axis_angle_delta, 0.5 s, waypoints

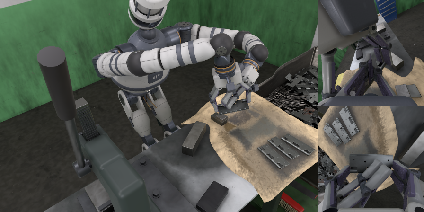R 547 9 940, 9 21 -97, -61 -76 -22, 100. L 542 -13 954, 18 -91 -38, -90 0 -43, 0. Camera 990 -560 1487, -68 42 -61, 59 80 -10

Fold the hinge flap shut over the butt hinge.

right position: -0.1 0.0 0.6; rotation: -0.91 -0.41 0.10 0.7; gripper: 9.2
left position: -0.8 2.2 2.3; rotation: 0.75 0.36 -0.55 1.9; gripper: 0.0
